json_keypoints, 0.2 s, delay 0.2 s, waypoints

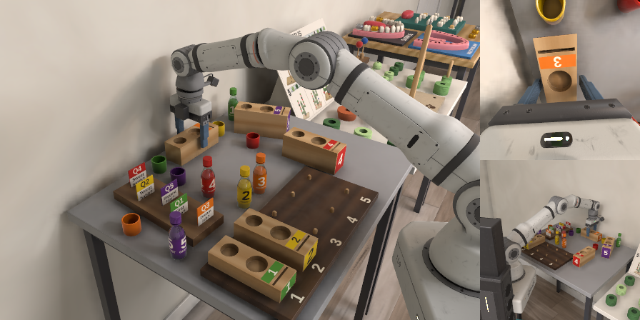R 662 -416 821, 1 0 -100, -84 54 -1, 76. Base. Camera 471 610 1417, 5 -84 -54, -100 -6 1
{"arm": {"points": [661.1, -415.5, 941.1, 702.3, -441.7, 821.4, 621.3, -390.2, 820.8]}, "base": [0.0, 0.0, 0.000]}

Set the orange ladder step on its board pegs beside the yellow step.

{"arm": {"points": [661.1, -415.7, 941.7, 691.2, -434.8, 821.9, 632.4, -397.0, 821.5]}, "base": [-0.4, 0.0, 0.000]}
